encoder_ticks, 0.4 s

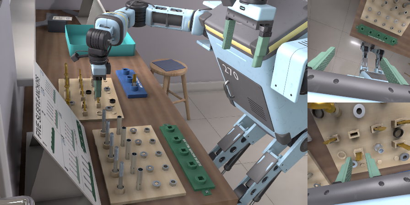R joints 122 43 -96 92 -90 84 -121, 563 -250 79, 0 0 -100, -18 -98 0, 32. L joints 25 137 40 108 143 -96 41, 368 278 419, 0 0 -100, 0 -100 0, 110. Torso joints 347. Base. Camera 907 907 689, -40 -79 -47, -91 41 9
3434,2538,953,3089,1026,3008,672,32,2328,3610,2499,3274,3679,958,2516,110,347,0,0,2048

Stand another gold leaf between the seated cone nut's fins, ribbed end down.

3434,2538,953,3089,1025,3007,671,0,2327,3610,2499,3274,3679,958,2516,110,347,0,0,2048
